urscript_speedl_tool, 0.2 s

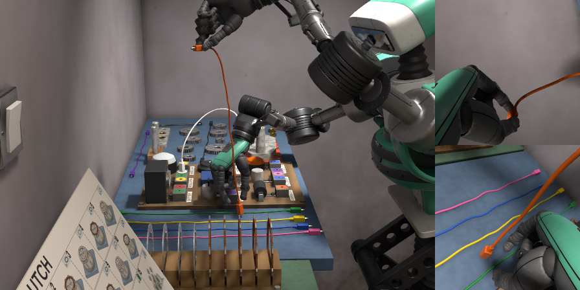R 33 555 1390, 16 98 -14, -86 7 -50, 16, tips 15 25 124, 15 68 125, 6 44 74, -10 40 66, -21 39 59. L -33 184 1322, -59 64 -49, 65 0 -76, 0, tips 15 -36 124, 16 -59 125, 7 -44 66, -10 -42 59, -22 -41 53. Base. Camera 591, 0 29 96, 100 2 0

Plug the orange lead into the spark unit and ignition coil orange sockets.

speedl(in_tool([0.013, 0.013, 0.013, 0.05, 0.30, -0.20]), a=5) # right
rq_move(213) # right
set_thumb([0.000, 0.000, 0.000]) # right
set_index([0.000, 0.000, 0.000]) # right
set_middle([0.000, 0.000, 0.000]) # right
set_ring([0.000, 0.000, 0.000]) # right
set_little([0.000, 0.000, 0.000]) # right
speedl(in_tool([0.000, 0.000, 0.000, 0.00, 0.00, 0.00]), a=5) # left
rq_move(255) # left
set_thumb([0.000, 0.000, 0.000]) # left
set_index([0.000, 0.000, 0.000]) # left
set_middle([0.000, 0.000, 0.000]) # left
set_ring([0.000, 0.000, 0.000]) # left
set_little([0.000, 0.000, 0.000]) # left
set_base([0.000, 0.000, 0.00])
